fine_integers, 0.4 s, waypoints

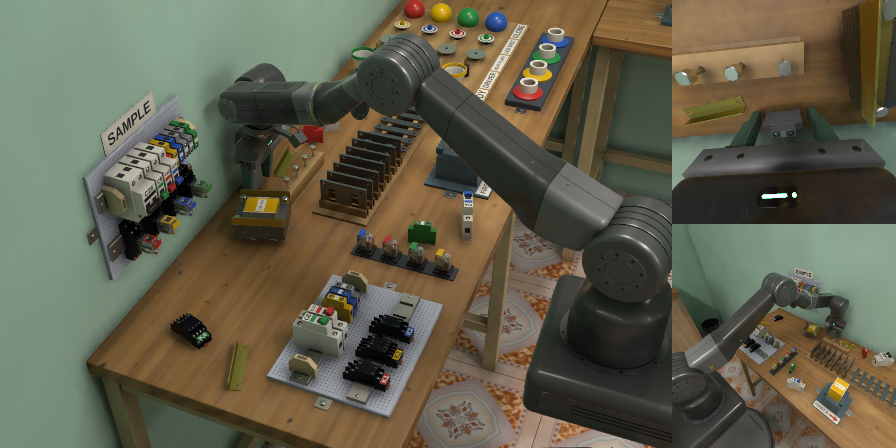R 796 -198 25, 14 0 -99, 2 100 0, 66. Base. Camera 62 1037 1058, 32 -71 -63, -92 -39 -3
79580,-19763,2505,301,30018,27,6563,0,0,0

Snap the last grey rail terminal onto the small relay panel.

79570,-19748,2183,303,30002,23,2563,-10,2,1
